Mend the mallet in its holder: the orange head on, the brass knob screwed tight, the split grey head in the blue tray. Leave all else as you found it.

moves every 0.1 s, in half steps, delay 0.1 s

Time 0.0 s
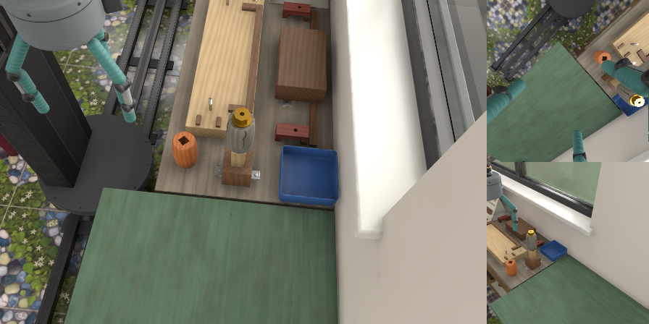C561 R452621344500600500509500600128e431529395

hold
B500496500
B500484500
B500469500
B500455500
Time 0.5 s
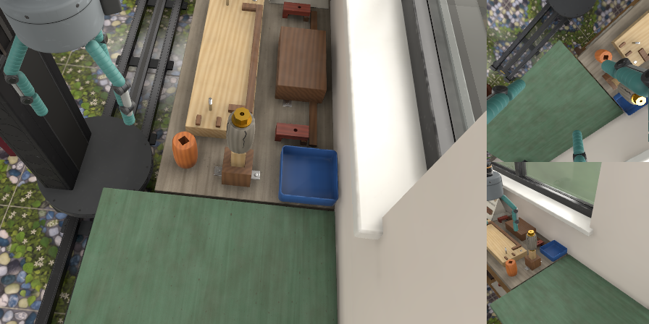C561 R452621341500600500509500600128e431529393

B500447500
B500442501
B500442501
B500447500
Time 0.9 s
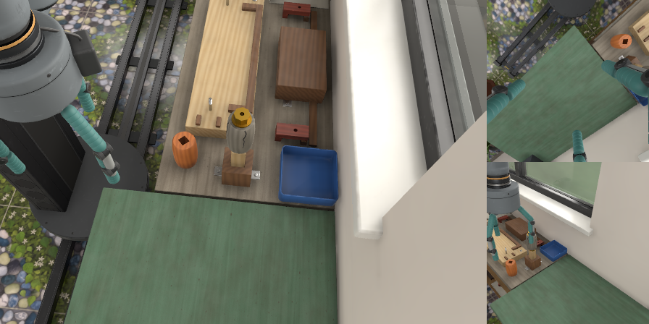C561 R450621316500600500509500600128e429529371

B500456500
B500469500
B500484500
hold
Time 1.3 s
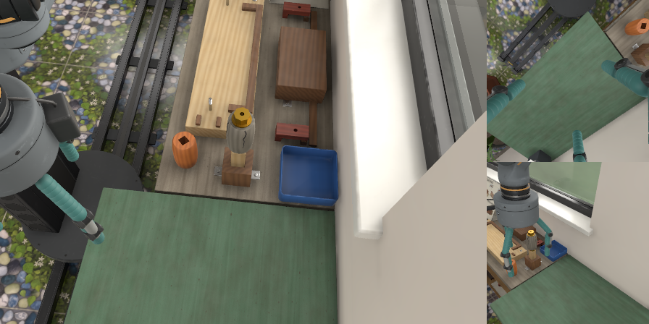C561 R448621298500600501509499600128e428529352

hold
hold
hold
hold
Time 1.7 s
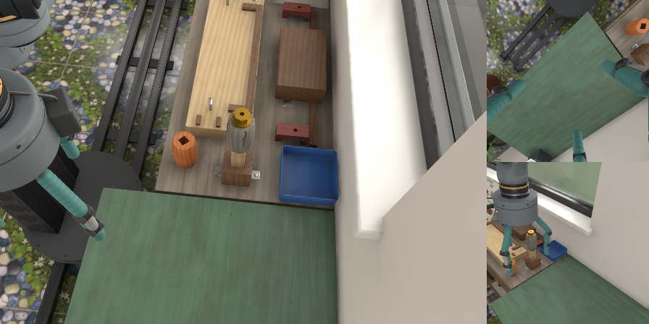C561 R449621300500600500509500600128e428529351

hold
hold
R516502518500506500472
R535506536500512500500
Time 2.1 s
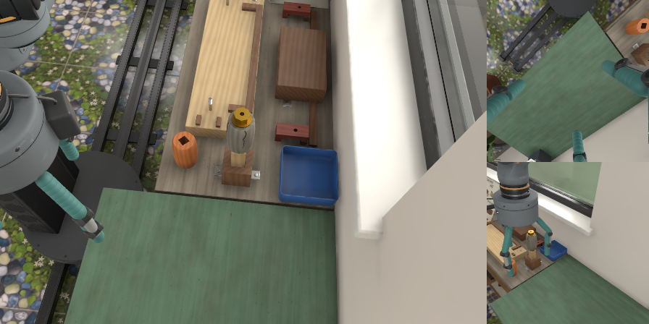C561 R449621300500600500509500600128e428529351

R555508558500520500500
R568510571500524500500
R573512577500526500500
R573510577500526500500
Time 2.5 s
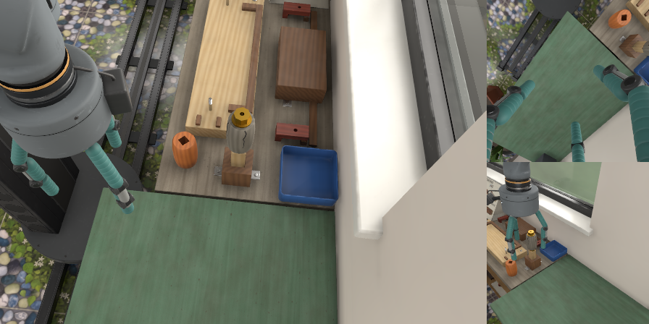C561 R461623312500600500525500597101e432528358

R573510577500526500500
R573512577501526499500
R573512577501528499500
R574510576499528499500
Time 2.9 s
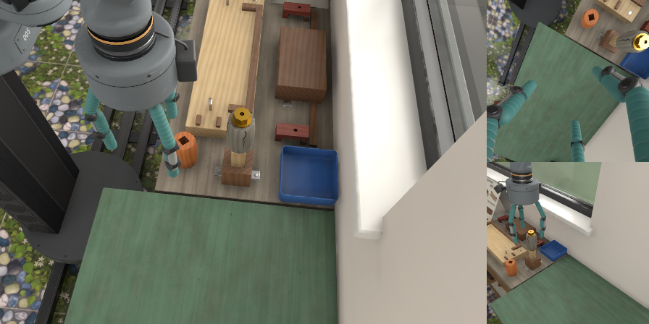C561 R476626329499600501544500590100e439528367

R574510576499526499500
R574512578501526499500
R573512577501526499500
R572510575500526497500
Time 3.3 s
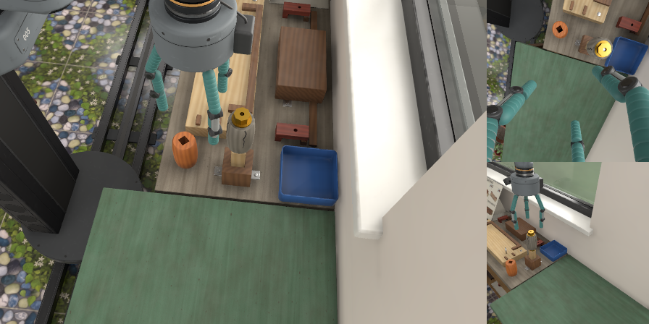C561 R493628346499600500561501579100e448530375

R569510572500526497500
R562510568500524497500
R547508549500516497500
R531504531501510499500
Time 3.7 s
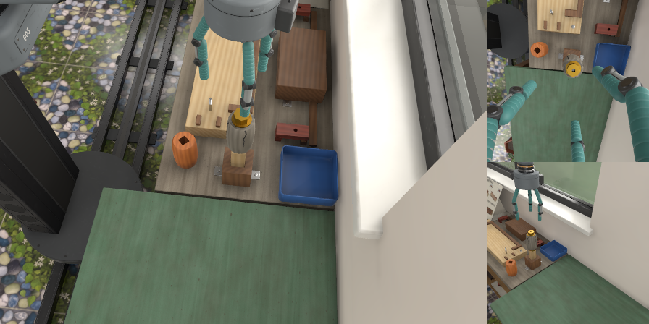C561 R507630361500600500575501567100e457533382

R515500513
hold
R500500500499500499500
hold
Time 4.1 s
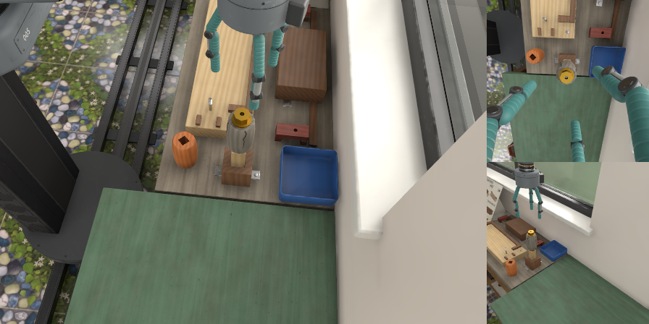C561 R509631363500600500577500564100e459534384

hold
R499500499500522500460
R499502499500546500460
R499504499501572499460
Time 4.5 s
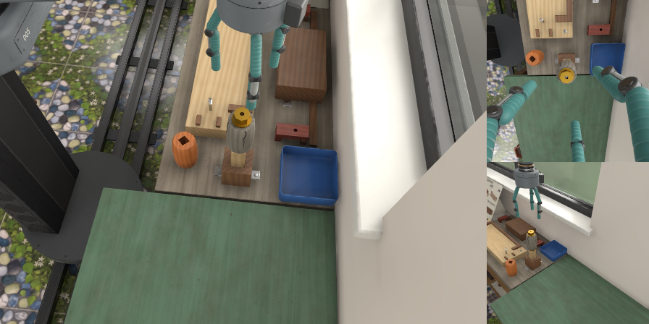C561 R509631363500600500584500555099e459534385

R500504500501590499460
R499504499500598500462
R499504499500600500500
R497504500500600500500
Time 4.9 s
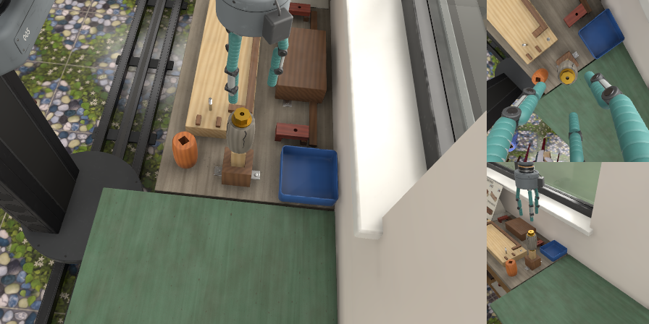C561 R509632363500600500600500492068e460535386

R497506500500602500500
R499510499500602500500
R499518499500600500500
R499542499500598500500
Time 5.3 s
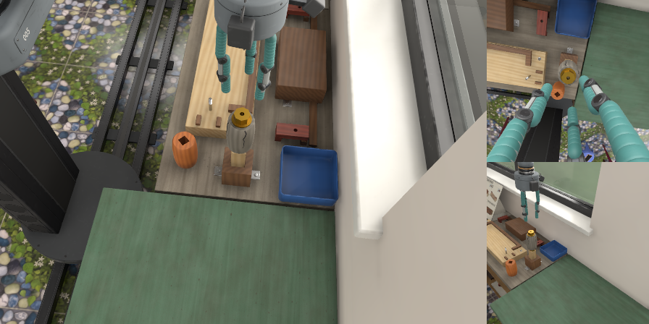C561 R509633363500600500566500425052e460536387

R499566499500592500500
R500580500500570500500
R500582500500548500500
R500566500499528499500
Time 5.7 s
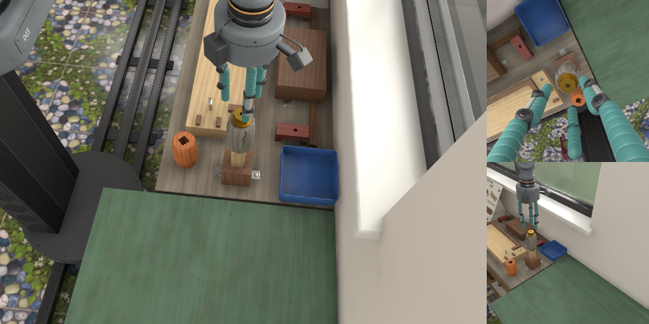C561 R508648363500600501513501401052e464541387

R500544500499514499500
R499520501
hold
hold
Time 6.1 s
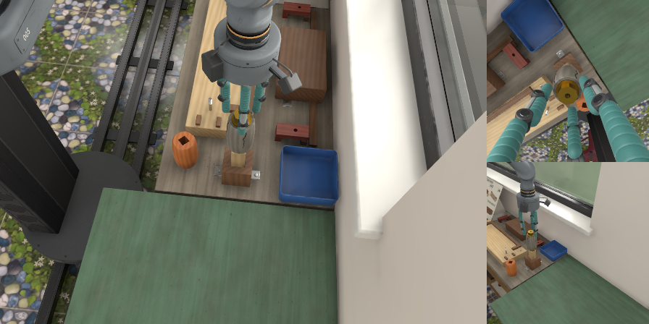C561 R508656363500600500503500400052e468546385

hold
R501502499500498500489
R500502500500496500460
R500502500500498500460
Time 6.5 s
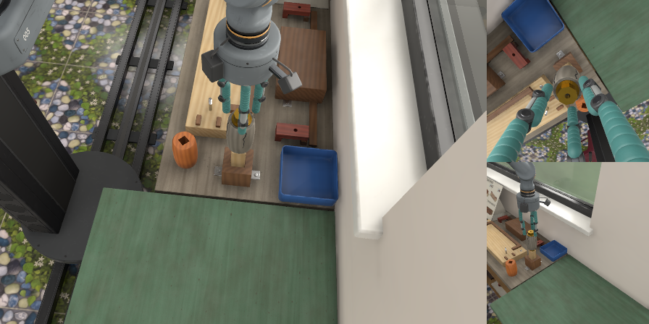C561 R508656363500600500504500400047e468546385

R501500501500500500460
R500500500500500500465
R500500500
hold
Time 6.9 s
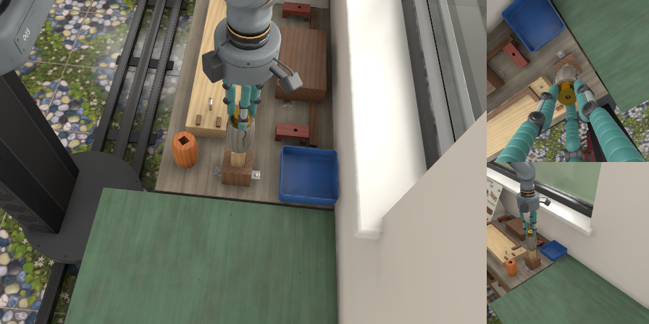C561 R508656363500600500505500400030e468546385

R500500500500492500500
R500500500500450500500
R500500500499406501500
R500500500499384501500
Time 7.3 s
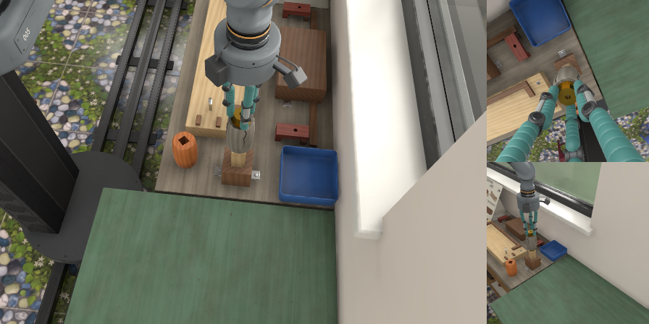C561 R508656363500600500530500404029e468546385

R500500500500380500500
R499500499500378500500
R500500500500380500500
R500500500500380500500
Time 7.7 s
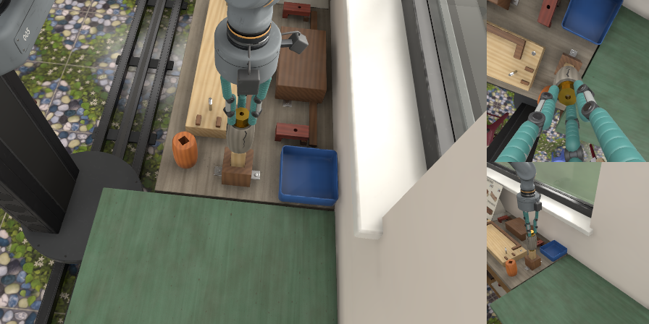C561 R508656363500600500593500463029e469544383

R500500500499380499500
R500500500499378499500
R500500500500380500500
R501500499500380500500
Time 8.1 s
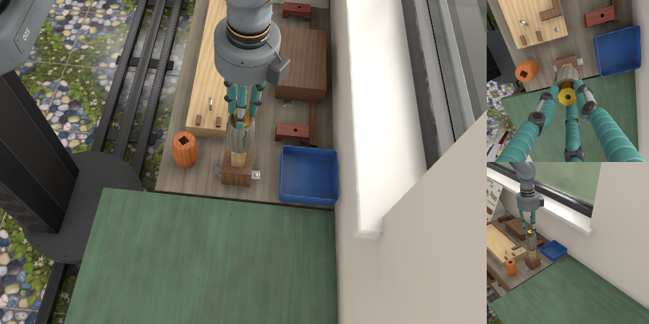C561 R508656363500600500587500549029e469543381

R501500499500380500500
R500500500499380499500
R500500500499380499500e499496499
R500500500500380500500
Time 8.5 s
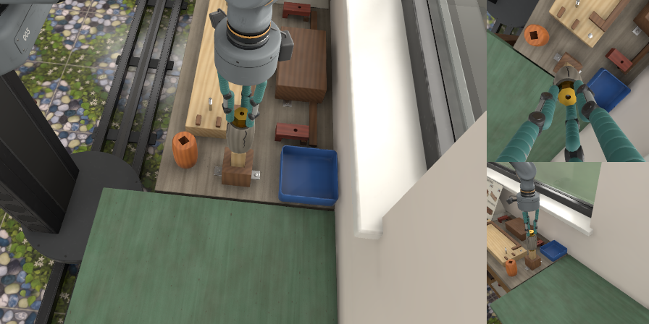C561 R508656363500600500516500599029e469541379

R501500501499380499500
R500500500499380499500
R501500499500380500500
R501500499500380500500
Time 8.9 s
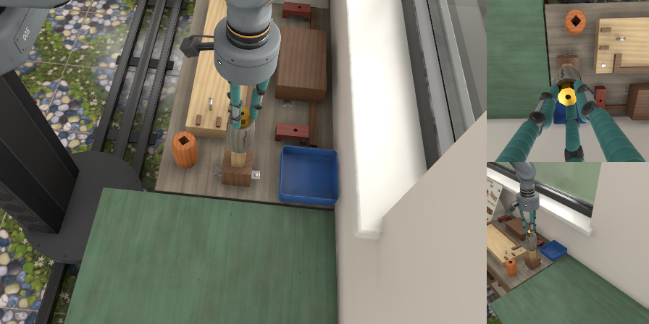C561 R508656363500600500433500574029e469541378

R501500501499380499500
R501500501499382499500
R500500500500384500500
R500500500500396500500
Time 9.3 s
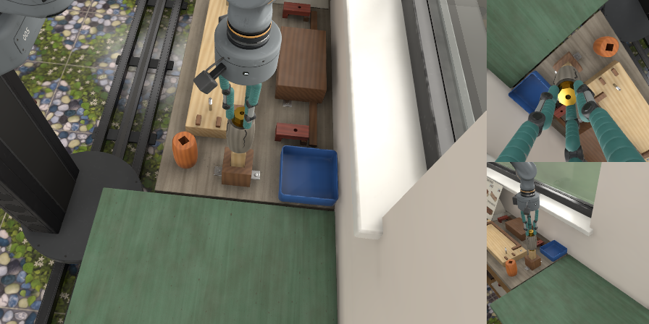C561 R508656363500600500400500494029e469540375

R500500500500416500500
R500500500500452500500
hold
R500500500500498500500
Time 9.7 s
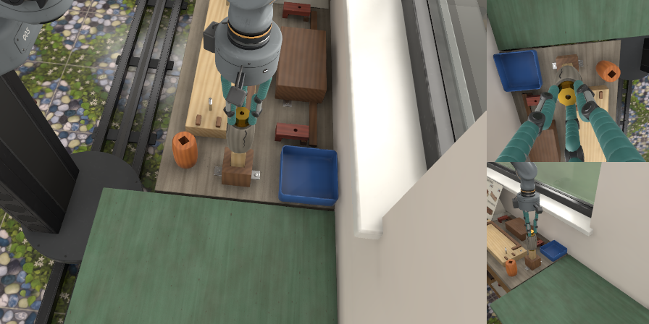C561 R508656363500600500416500446029e469540373

hold
R500500500499500499510
hold
R500500500500500500500
hold
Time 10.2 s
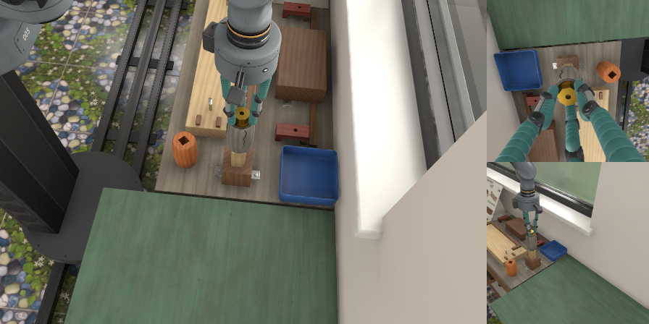C561 R508656363500600500416500446034e468540373

R500500500500508500500
R500500500500550500500
R500500500500594500500
R501500501500616500500
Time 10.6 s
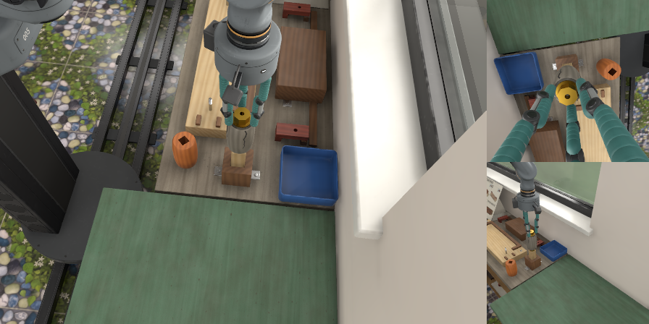C561 R508656363500600500409500460040e469540374

R501500501500620500500
R500500500500620500500
R499500499500620500500
R500500500500620500500
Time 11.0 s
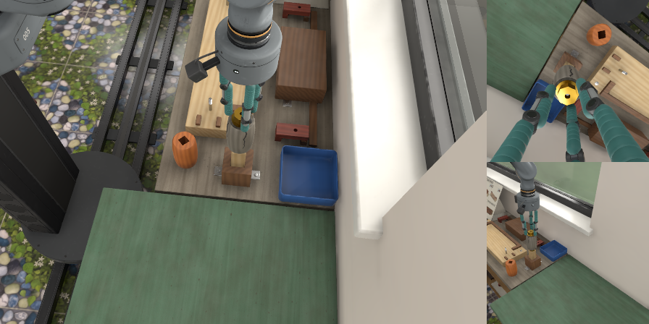C561 R509656363500600500410500544040e469540376

R500500500500620500500
R500500500500620500500e498506518
R500500500500620500500
R499500501500620500500
